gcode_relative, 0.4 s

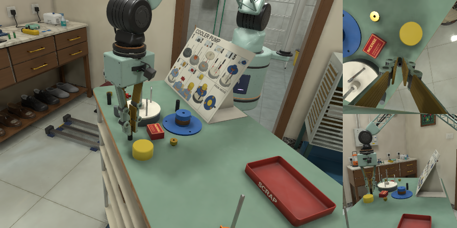R 914 -259 53, 0 0 -100, 93 -38 0, 14. Camera 1507 66 499, -82 -26 -50, -35 93 8

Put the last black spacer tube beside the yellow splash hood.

G91 G1 X-0.1 Y0.0 Z0.0 A0.2 B0.0 C0.0 S29.8
